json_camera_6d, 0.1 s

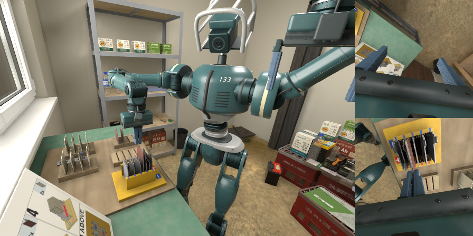R -159 92 638, -6 93 36, -86 14 -49, 2. L 243 -55 295, -5 93 36, 80 25 -54, 110. Base. Camera 1350, 5 -93 -36
{"right": {"position": [-0.159, 0.092, 0.638], "rotation": [0.505, 0.337, -0.795, -0.861, 0.137, -0.489], "gripper": 0.002}, "left": {"position": [0.243, -0.055, 0.295], "rotation": [0.594, -0.264, 0.760, 0.803, 0.249, -0.541], "gripper": 0.110}, "base": [0.000, 0.000, 0.000]}

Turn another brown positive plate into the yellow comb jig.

{"right": {"position": [-0.160, 0.110, 0.645], "rotation": [0.505, 0.335, -0.795, -0.861, 0.137, -0.490], "gripper": 0.000}, "left": {"position": [0.243, -0.055, 0.295], "rotation": [0.594, -0.264, 0.760, 0.803, 0.249, -0.541], "gripper": 0.110}, "base": [0.000, 0.000, 0.000]}
